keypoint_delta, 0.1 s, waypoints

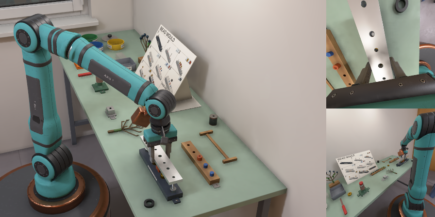R 1 969 1247, -1 100 0, -93 0 -38, 50. Camera 1050, 1 52 85, 100 -1 0

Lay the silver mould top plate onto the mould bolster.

R500508500490499496509499504
